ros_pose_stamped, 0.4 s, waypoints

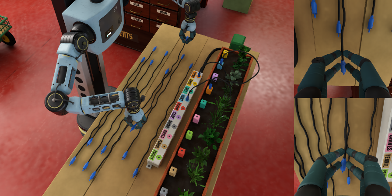R 406 -324 70, 0 6 -100, 100 -6 0, 3, tips 18 -3 130, 19 15 131, -19 14 130, -19 -11 130. L 414 331 72, 0 -9 -100, -100 -3 1, 2, tips 19 7 132, 19 -11 132, -19 -11 131, -19 13 131. Base. Camera 753 -911 1202, -26 53 -81, 90 43 0
right_pose: {position: {x: 0.4060, y: -0.3244, z: 0.0700}, orientation: {x: -0.727, y: -0.686, z: -0.021, w: 0.020}}
right_gripper: {position: 0.0026}
right_thumb: {thumb_x: 0.0184, thumb_y: -0.0034, thumb_z: 0.1304}
right_index: {index_x: 0.0186, index_y: 0.0154, index_z: 0.1306}
right_middle: {middle_x: -0.0186, middle_y: 0.0135, middle_z: 0.1299}
right_ring: {ring_x: -0.0186, ring_y: -0.0107, ring_z: 0.1298}
left_pose: {position: {x: 0.4142, y: 0.3315, z: 0.0716}, orientation: {x: 0.718, y: -0.695, z: 0.032, w: 0.034}}
left_gripper: {position: 0.0018}
left_thumb: {thumb_x: 0.0186, thumb_y: 0.0072, thumb_z: 0.1318}
left_index: {index_x: 0.0186, index_y: -0.0108, index_z: 0.1317}
left_middle: {middle_x: -0.0186, middle_y: -0.0113, middle_z: 0.1310}
left_ring: {ring_x: -0.0186, ring_y: 0.0126, ring_z: 0.1307}
base: {forward: 0.0000, left: 0.0000, turn_left: 0.000}

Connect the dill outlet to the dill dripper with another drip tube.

right_pose: {position: {x: 0.4475, y: -0.3372, z: 0.1388}, orientation: {x: -0.777, y: -0.615, z: -0.103, w: 0.087}}
right_gripper: {position: 0.0000}
right_thumb: {thumb_x: 0.0184, thumb_y: 0.0087, thumb_z: 0.1239}
right_index: {index_x: 0.0186, index_y: -0.0041, index_z: 0.1220}
right_middle: {middle_x: -0.0186, middle_y: -0.0041, middle_z: 0.1214}
right_ring: {ring_x: -0.0186, ring_y: 0.0057, ring_z: 0.1219}
left_pose: {position: {x: 0.4525, y: 0.3014, z: 0.1391}, orientation: {x: 0.786, y: -0.567, z: 0.160, w: 0.187}}
left_gripper: {position: 0.0000}
left_thumb: {thumb_x: 0.0186, thumb_y: -0.0085, thumb_z: 0.1235}
left_index: {index_x: 0.0186, index_y: 0.0111, index_z: 0.1205}
left_middle: {middle_x: -0.0186, middle_y: 0.0092, middle_z: 0.1212}
left_ring: {ring_x: -0.0186, ring_y: -0.0077, ring_z: 0.1217}
base: {forward: 0.0002, left: 0.0000, turn_left: 0.000}
